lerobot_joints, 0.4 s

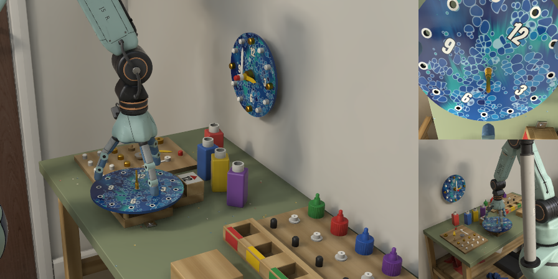R joints 9 19 128 3 25 15, 353 -56 92, 0 0 -100, 90 -44 0, 142, tips 0 -82 147, 71 41 147, -71 41 147. Torso joints 278. Base. Camera -145 -1325 779, 43 81 -41, 88 -47 1
{"j1.pos": 8.6, "j2.pos": 19.1, "j3.pos": 128.4, "j4.pos": 2.5, "j5.pos": 24.8, "j6.pos": 15.2, "grip.pos": 100, "thumb_x.pos": 0.0, "thumb_y.pos": -82.2, "thumb_z.pos": 146.6, "index_x.pos": 70.8, "index_y.pos": 40.8, "index_z.pos": 146.5, "middle_x.pos": -71.3, "middle_y.pos": 41.3, "middle_z.pos": 147.0, "t1.pos": 278.2, "forward.pos": 0.0, "left.pos": 0.0, "turn_left.pos": 0.0}

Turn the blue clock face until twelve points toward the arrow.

{"j1.pos": 8.6, "j2.pos": 22.2, "j3.pos": 128.4, "j4.pos": 2.9, "j5.pos": 21.8, "j6.pos": 15.0, "grip.pos": 100, "thumb_x.pos": 0.0, "thumb_y.pos": -82.4, "thumb_z.pos": 146.7, "index_x.pos": 70.7, "index_y.pos": 40.7, "index_z.pos": 146.6, "middle_x.pos": -71.1, "middle_y.pos": 41.4, "middle_z.pos": 147.0, "t1.pos": 278.1, "forward.pos": -0.1, "left.pos": -0.1, "turn_left.pos": 0.0}
